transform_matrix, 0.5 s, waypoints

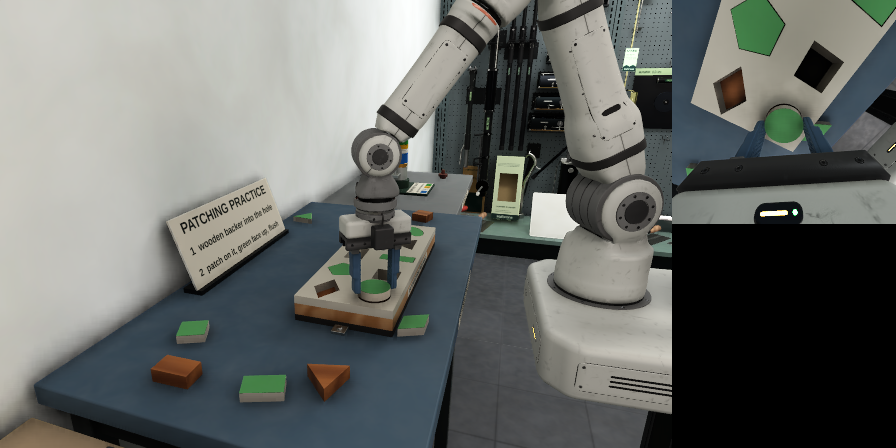R 439 151 72, 0 0 -100, -85 -53 0, 54. Base. Camera 294 863 420, 27 -91 -32, -96 -28 -1
matrix: 0.526 -0.850 0.000 0.439 -0.850 -0.526 0.000 0.151 0.000 0.000 -1.000 0.072; gripper: 0.054
base: 0.000 0.000 0.000

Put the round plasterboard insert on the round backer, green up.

matrix: 0.526 -0.850 0.000 0.440 -0.850 -0.526 0.000 0.151 0.000 0.000 -1.000 0.061; gripper: 0.050
